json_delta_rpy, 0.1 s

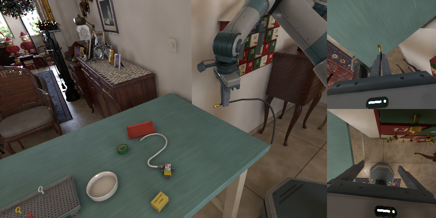R 596 93 294, 0 0 -100, 0 -100 0, 128. L 383 475 211, 16 -25 -96, 91 -34 24, 6. Camera -71 964 580, 78 -35 -51, -46 -88 -9

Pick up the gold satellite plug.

{"right": {"position": {"x": -0.7, "y": 1.4, "z": 0.1}, "rotation": {"roll": 0.1, "pitch": 0.0, "yaw": 0.2}}, "left": {"position": {"x": 1.0, "y": -3.9, "z": 0.8}, "rotation": {"roll": -0.2, "pitch": -0.6, "yaw": -0.7}, "grip": 0.00}}
